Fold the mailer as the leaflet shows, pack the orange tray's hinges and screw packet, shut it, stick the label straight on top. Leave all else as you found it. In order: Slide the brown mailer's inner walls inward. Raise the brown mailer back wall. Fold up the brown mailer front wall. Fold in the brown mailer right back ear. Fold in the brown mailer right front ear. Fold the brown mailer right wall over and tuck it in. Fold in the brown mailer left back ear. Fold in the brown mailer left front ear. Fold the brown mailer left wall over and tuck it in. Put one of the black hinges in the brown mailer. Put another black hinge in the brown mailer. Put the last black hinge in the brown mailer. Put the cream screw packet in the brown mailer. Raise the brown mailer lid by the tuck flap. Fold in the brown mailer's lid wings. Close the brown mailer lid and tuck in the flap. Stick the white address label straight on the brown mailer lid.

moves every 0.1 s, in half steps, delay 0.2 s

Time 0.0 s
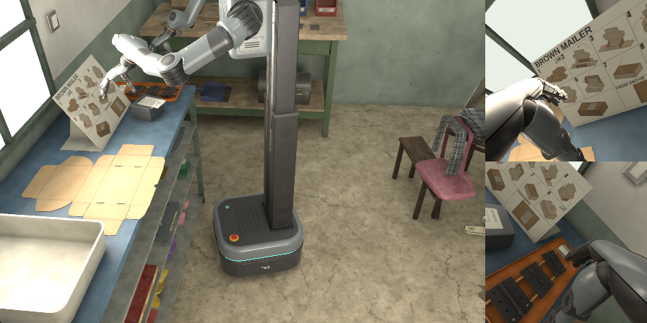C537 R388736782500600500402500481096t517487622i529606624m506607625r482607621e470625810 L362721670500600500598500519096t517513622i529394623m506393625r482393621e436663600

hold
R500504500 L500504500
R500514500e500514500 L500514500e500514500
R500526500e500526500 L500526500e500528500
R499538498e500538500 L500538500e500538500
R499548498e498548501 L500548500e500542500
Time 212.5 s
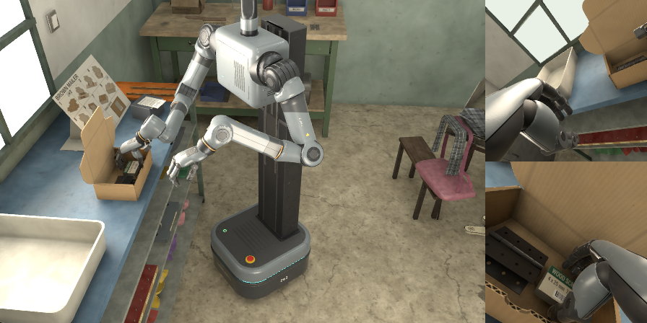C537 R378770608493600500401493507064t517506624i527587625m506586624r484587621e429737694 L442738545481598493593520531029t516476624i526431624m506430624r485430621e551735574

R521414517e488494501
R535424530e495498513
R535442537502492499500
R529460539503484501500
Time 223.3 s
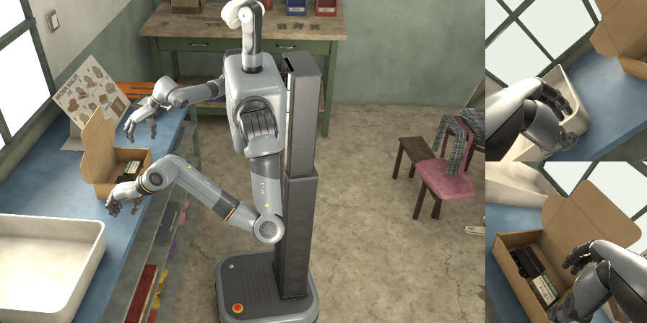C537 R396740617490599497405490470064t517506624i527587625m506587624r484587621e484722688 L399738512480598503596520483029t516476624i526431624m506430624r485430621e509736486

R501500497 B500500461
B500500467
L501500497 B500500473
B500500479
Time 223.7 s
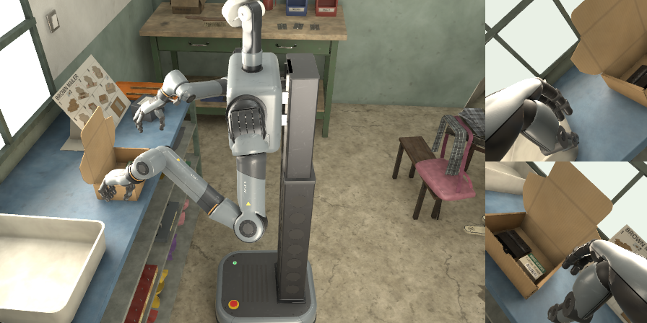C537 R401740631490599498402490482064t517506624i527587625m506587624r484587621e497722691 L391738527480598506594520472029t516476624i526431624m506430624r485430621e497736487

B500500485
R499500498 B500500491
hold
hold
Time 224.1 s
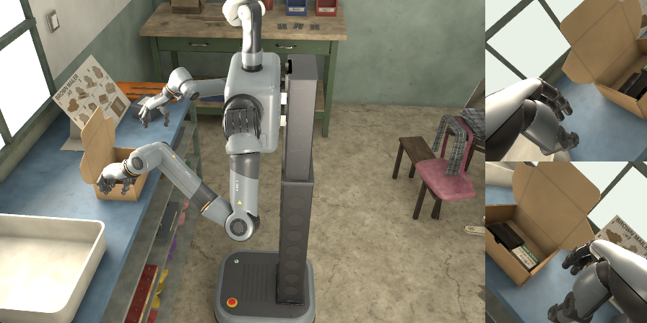C537 R404740637490599498401490486064t517506624i527587625m506587624r484587621e502722691 L389738533481598507592520467029t516476624i526431624m506430624r485430621e493736488

hold
R477504516490512500500t500504500i500496500m500496500r500496500 L473470521501506502500 B500500500
R453510534480522499500t500510500i499491500m500491500r501490500 L449440542502512503500
R442514542477526499500t500512500i499488500m500488500r501488500 L435432551502514503500
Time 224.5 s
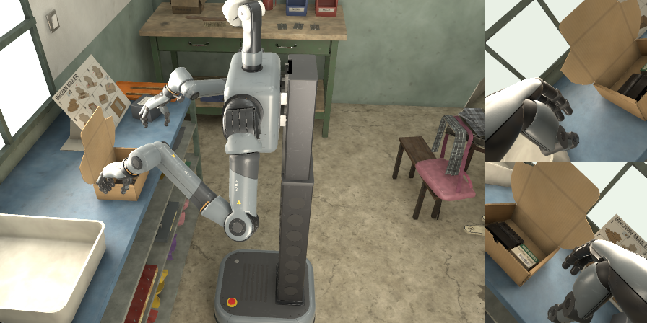C537 R402740638490599496401489491063t517507624i527586625m506586625r484586621e502723691 L387735535480598508591521465029t516476624i526431624m506430624r485430621e489735488

R442512542477528499500t500511500i499488500m500488500r501488500 L435432551502514503500
R445508537477528501500t500510500i500495500m500495500r500495500 L440430550502514503500
R444502531477528501500t500502500i499494500m500495500r500495500 L444432550502512506500
R437490521478526500500t500502500m500496500r500497500 L451440555503498508500
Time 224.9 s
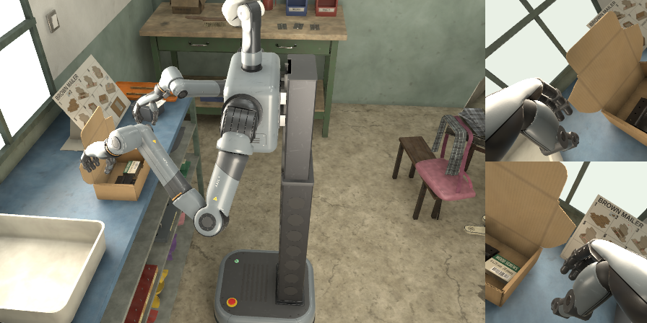C537 R389743646489597480401491513037t517520624i526573625m506573625r485573621e499728686 L372720546479597511587524456029t516476624i526431624m506430624r485430621e465731491

R430482514478526500500i500499500m500499500 L455450562503482508500
R425476510478528500500t500506499i500497499m500499499 L459458569503472508500
R422470507478528500500t500500499i500499500m500499500 L463462571504468509500
R425468503477526501500t500504500i500497500m500498500 L466464571504466509500
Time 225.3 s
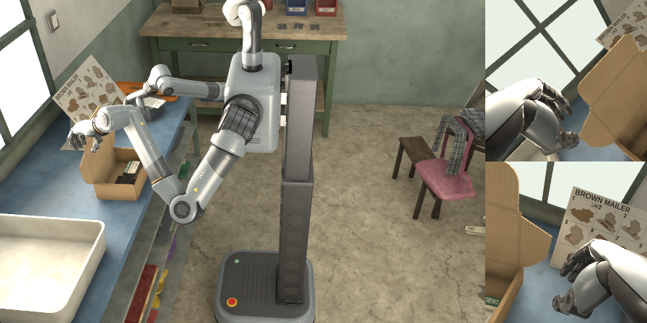C537 R376740649484593468405495531032t517522624i526570625m506571625r485570621e490730682 L363709558474596510588528462029t516476624i526431624m506430624r485430621e452727497

R431470501478524500500t500500501i500501500m500499500 L469466572503466508500
R457482500488516501500t500503500i500499500 L479474579501474509500
Rt500499500i500501500 L487486588502482511500
Rt500499500 L499496595502490511500
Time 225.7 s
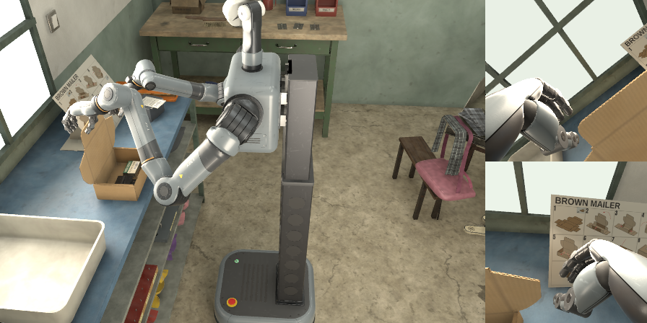C537 R360734649478587457413502549028t517525624i525568625m506569624r485570621e475730676 L355701574467594505593534486029t516476624i526431624m506430624r485430621e439722511

R503498501 L509504595501498512500
R502498499500500500500 L510520575501500509500
R499500498 L506536549502500506500
R499500498 L502552521502502506500
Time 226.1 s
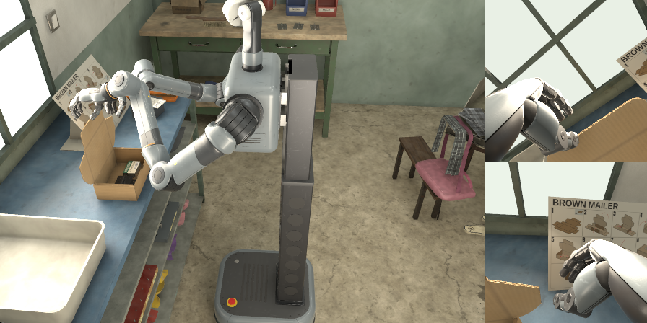C537 R359734650477587457413502550028t517524624i526569625m506569624r485570621e473730675 L355701594459591503591541492029t516476624i526431624m506430624r485430621e434719525

L502556503502502506500
L503536498
hold
hold
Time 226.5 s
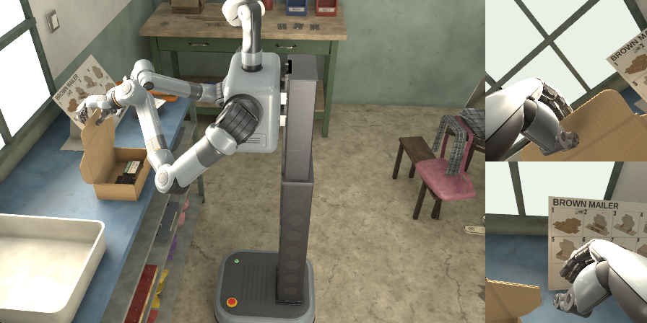C537 R359734649477587457413502550028t517524624i526569625m506569624r485570621e473730675 L356712598455589504589545493029t516476624i526431624m506430624r485430621e438724526

hold
Lt501496499i500502500m500502500r500503500
Lt501494499i500504500m500504500r500505500
L500500500t500495500i500504500r500505500
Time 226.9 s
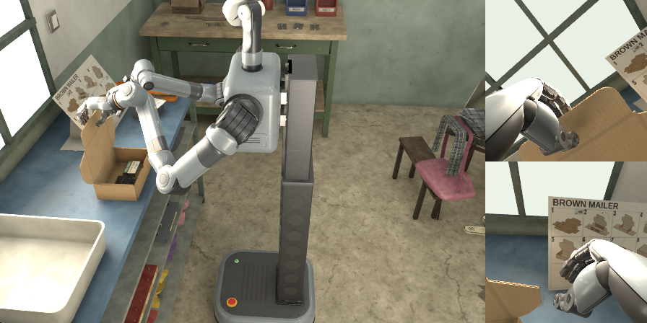C537 R359734650477587457413502550028t517524624i526569625m506569624r485570621e473730675 L356712598455589504589545492028t516475624i526431624m506431624r485431621e439724525

Lt500497500i500504500m500504500r500505500
Lt500497500i500504500m500504500r500505500
Lt500496500i500504500m500504500r500505500
Li500504500m500504500r500505500
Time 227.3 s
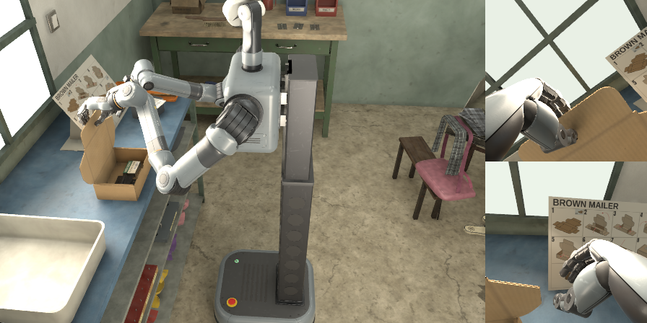C537 R359734650477587457413502550028t517524624i526569625m506569624r485570621e473730675 L355712598455589504589545492017t517470623i525436625m506436624r486437621e439724525

Lt500496500i500505500m500504500r500505500
Lt500496500i500505500m500504500r500506500
Lt500496500i500505500m500504500r500506500
Lt500496500i500505500m500504500r500505500
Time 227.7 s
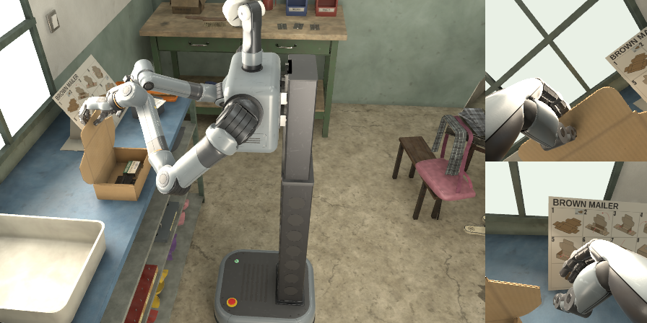C537 R359734650477587457413502550028t517524624i526569625m506569624r485570621e473730675 L356712598455589504589545492008t517466623i525442625m506441624r487444621e438724526

Lt500501500i500505500m500504500r500501499
Li500504500m500504500
Li500500499m500504500
Lt501488497i500505498m500501499r500501499
